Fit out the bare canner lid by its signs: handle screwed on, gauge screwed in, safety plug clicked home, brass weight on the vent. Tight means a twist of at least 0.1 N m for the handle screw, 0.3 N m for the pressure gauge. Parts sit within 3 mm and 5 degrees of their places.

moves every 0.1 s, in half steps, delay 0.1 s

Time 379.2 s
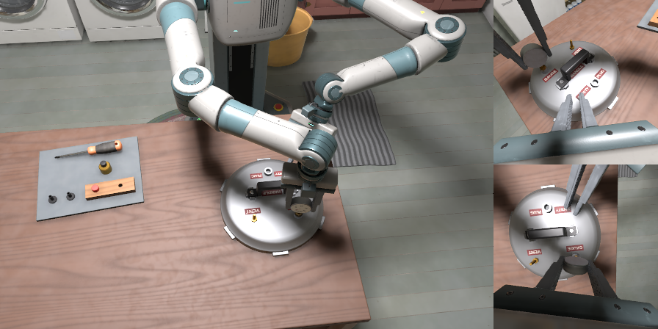C558 R540755378500600500595500469056e470696427 L536765411466579449417500555017e635695478

R498500501500642500500
R498500501500644500500
R498500501500644500500
R498500501500644500500
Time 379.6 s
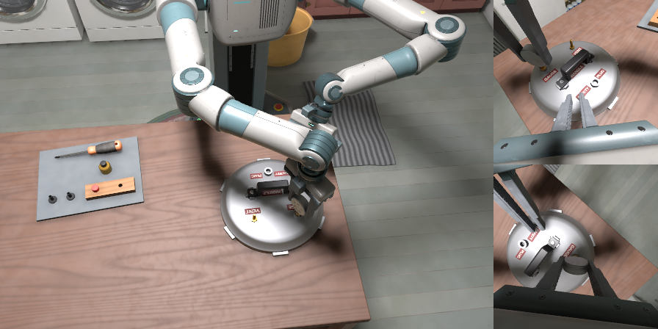C558 R540755378500600500542500409056e470696427 L536765411466579449417500555017e635695478

R498500501500644500500
R498500501500644500500
R498500501500644500500
R498500501500644500500e503508503
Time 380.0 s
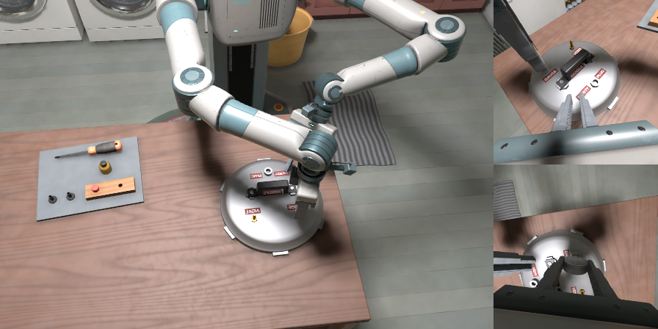C558 R540755378500600500461500408056e470695427 L536765411466579449417500555017e635695478

R498500501500644500500
R498500501500644500500
R498500501500644500500
R498500501500644500500
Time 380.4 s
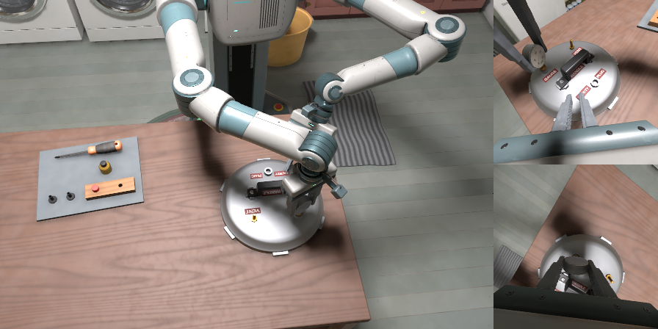C558 R540755378500600500406500466056e470697427 L536765411466579449417500555017e635695478

R498500501500644500500
R498500501500644500500
R498500501500644500500
R498500501500644500500
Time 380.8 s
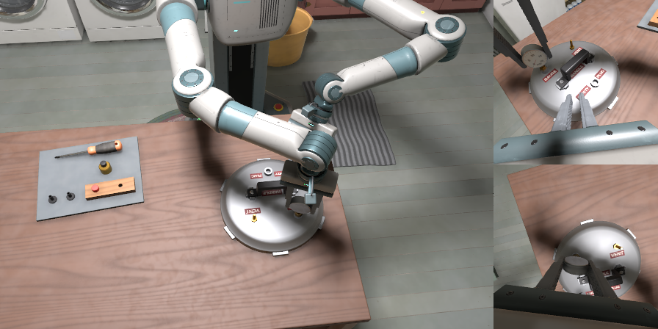C558 R540755378500600500412500547056e470697427 L536765411466579449417500555017e635695478

R498500501500644500500
R498500501500628500500
R498500501500600500500
R498500501500564500500
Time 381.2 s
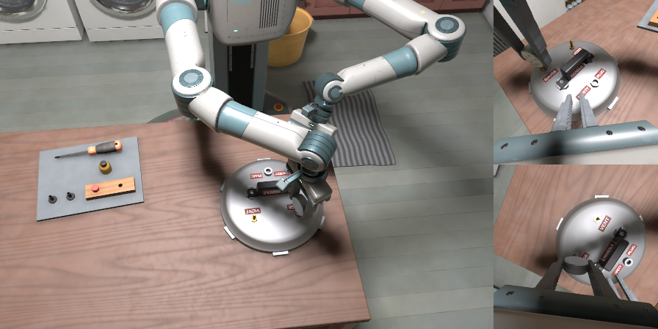C558 R540755378500600500467500594056e470697427 L536765411466579449417500555017e635695478

R498500501500534500500
hold
hold
hold
